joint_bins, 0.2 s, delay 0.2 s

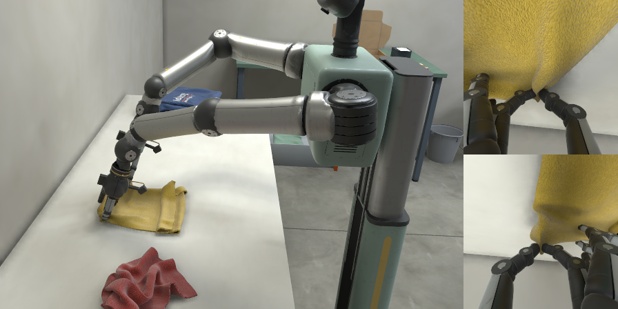R joints 98 31 -123 80 -45 -5 37, 709 -224 889, 40 4 -91, -22 97 -5, 0, tips 0 -10 144, 23 78 145, 0 8 145, -23 77 145. L joints 83 -20 -138 27 -52 16 73, 720 -32 821, 33 6 -94, -17 99 0, 1, tips 0 5 144, 23 -87 141, 0 -13 145, -23 -84 143. Torso joints 758. Base. Camera 344 1246 1625, -1 -91 -41, -100 -1 5

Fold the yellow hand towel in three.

129 129 128 130 127 127 130 0 128 128 128 128 128 128 128 128 128 128 128 128 133 135 141 142 124 116 126 0 128 128 128 128 131 129 128 128 128 128 130 129 128 128 128 128
